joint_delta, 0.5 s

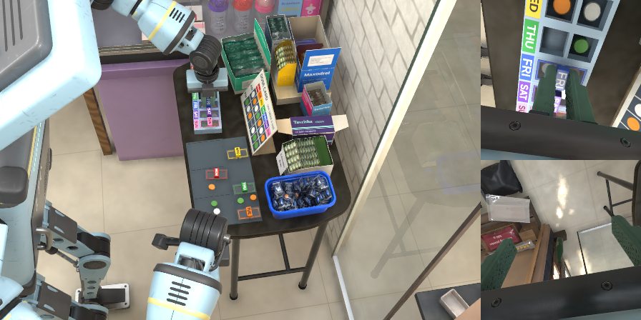R joints 73 39 -67 116 70 -102 70, 398 -165 948, 0 0 -100, 0 100 0, 110. L joints 60 60 -79 83 71 -60 -63, 416 439 736, 1 0 -100, 100 2 1, 12. Torso joints 491. Base. Camera 415 -580 2066, 5 52 -85, 100 -6 2

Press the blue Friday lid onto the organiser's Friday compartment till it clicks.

R502500501501501499501500 L500504501509497498506513 B500500500
